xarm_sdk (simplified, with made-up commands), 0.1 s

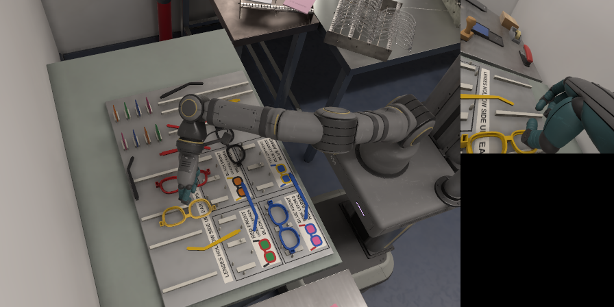R 599 -29 106, 1 28 -96, 61 76 22, 8, tips 14 25 91, 15 54 92, 5 36 62. Base. Camera 755 419 1088, -25 -46 -85, -93 35 9
arm.set_servo_cartesian([599.0, -29.5, 106.1, 167.0, -9.3, 143.2])
arm.set_gripper_position(80)
arm.move_thumb(14.3, 24.9, 90.5)
arm.move_index(14.6, 54.0, 91.6)
arm.move_middle(5.1, 36.2, 62.5)
base.move(0.0, 0.0, 0.0)

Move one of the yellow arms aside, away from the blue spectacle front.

arm.set_servo_cartesian([589.4, 6.3, 86.5, 169.5, -5.8, 157.4])
arm.move_thumb(14.4, 25.4, 90.5)
arm.move_index(14.3, 53.8, 91.5)
arm.move_middle(4.8, 36.4, 61.9)
base.move(0.1, -0.1, 0.0)
